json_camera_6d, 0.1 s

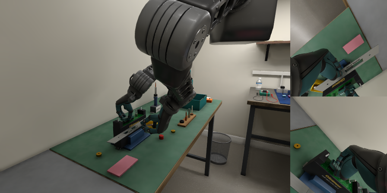R -89 99 831, 11 86 49, -86 -17 49, 15, tips 15 31 124, 24 61 125, 6 61 125, -10 43 56. L -7 119 735, -80 13 59, -22 -97 -8, 0, tips 15 -41 124, 21 -53 126, 5 -53 124, -10 -43 56. Base. Camera 432, -1 -97 -24
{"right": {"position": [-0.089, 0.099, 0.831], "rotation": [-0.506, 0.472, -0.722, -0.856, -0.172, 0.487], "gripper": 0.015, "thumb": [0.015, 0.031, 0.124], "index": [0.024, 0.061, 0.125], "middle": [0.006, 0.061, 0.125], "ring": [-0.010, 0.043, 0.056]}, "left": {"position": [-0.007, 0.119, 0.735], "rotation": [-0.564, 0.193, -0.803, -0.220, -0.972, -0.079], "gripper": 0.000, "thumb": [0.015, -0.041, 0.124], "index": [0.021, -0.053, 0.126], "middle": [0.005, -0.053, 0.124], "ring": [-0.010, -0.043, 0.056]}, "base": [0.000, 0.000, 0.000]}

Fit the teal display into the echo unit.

{"right": {"position": [-0.089, 0.099, 0.833], "rotation": [-0.500, 0.492, -0.713, -0.857, -0.165, 0.488], "gripper": 0.001, "thumb": [0.019, 0.061, 0.111], "index": [0.022, 0.047, 0.119], "middle": [0.006, 0.049, 0.120], "ring": [-0.010, 0.043, 0.056]}, "left": {"position": [-0.007, 0.118, 0.735], "rotation": [-0.564, 0.191, -0.803, -0.218, -0.973, -0.078], "gripper": 0.000, "thumb": [0.014, -0.064, 0.114], "index": [0.020, -0.038, 0.119], "middle": [0.005, -0.046, 0.121], "ring": [-0.010, -0.043, 0.056]}, "base": [0.000, 0.000, 0.000]}
